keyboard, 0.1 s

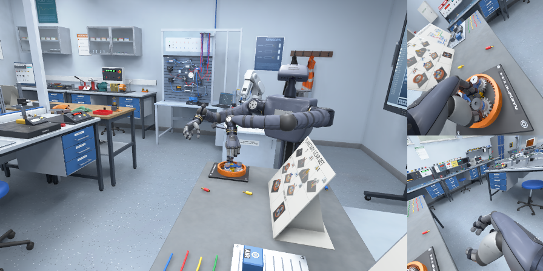R -47 414 1384, 26 64 -73, -94 0 -33, 35, tips 15 22 124, 24 71 125, 6 72 125, -10 40 66, -21 39 60. L 157 498 1249, -1 100 0, -4 0 100, 23, tips 15 -27 125, 24 -66 126, 6 -65 125, -10 -40 66, -22 -39 60. Base. Camera 562, 1 28 96, 100 -3 0

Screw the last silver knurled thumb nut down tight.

L> w1 e9 x16 thumb 0 -5 -2 index -1 3 -2 middle 0 3 -2 ring 1 0 -3 little 0 0 -2
